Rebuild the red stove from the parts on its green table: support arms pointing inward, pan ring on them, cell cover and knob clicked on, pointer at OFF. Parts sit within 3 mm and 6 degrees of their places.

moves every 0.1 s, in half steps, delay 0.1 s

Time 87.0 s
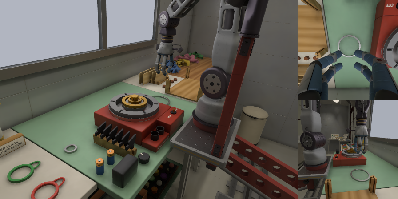C525 R524576499500600501450500413030t518477646i518523647m482523646r482477647e572456440

hold
hold
hold
R492502465501514502500t500501500i500498500m500499500r500501500
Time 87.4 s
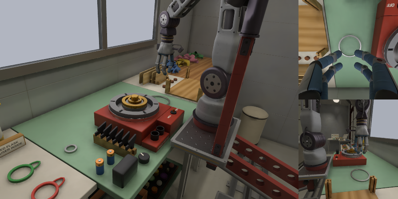C525 R524576498500600501450501413030t518477646i518523647m482523646r482477647e572456440

R481504428501530504500t500504500i500495500m500496500r500505500
R477506407503538503500t500508500i500491500m500492500r500508500
R473508402503540503500i500495500m500490500r500510500
R475506399501542504500i500494500m500495500r500505500
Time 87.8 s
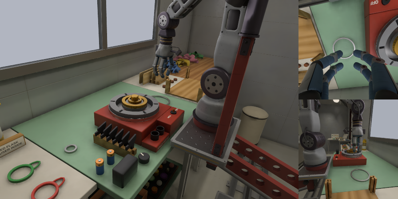C525 R520577486499600502435501424023t518481646i518519647m482520646r482480647e577456434

R474508397501542504500t500504500i500496500m500495500r500504500
R472508398504542505500t500511496i500483493m500485494r500515494
R472508398504542505500t500501500i500498500m500499500r500501500
R474510397501542504500t500505498i500492497m500493497r500508497
